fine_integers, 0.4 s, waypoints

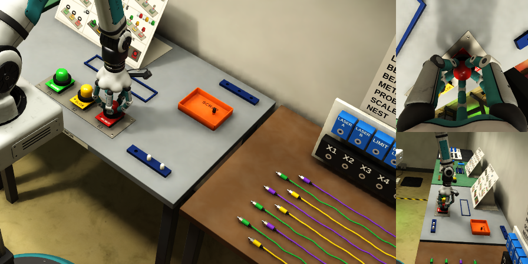R 490 69 59, -2 -1 -100, -100 7 2, 32, tips 0 -23 147, 23 -7 146, 14 20 147, -14 20 146, -22 -7 146. Base. Camera -356 -773 1214, 59 36 -72, 63 -77 13
49037,6851,5913,21300,-22782,-192,3192,0,-2282,14667,2256,-718,14568,1434,2047,14656,-1398,1959,14631,-2242,-693,14641,0,0,0

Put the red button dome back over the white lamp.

48933,6830,5609,21416,-22905,-51,1716,0,-906,13986,674,-155,13698,274,432,13666,-291,365,13638,-356,-195,13653,4,-3,0
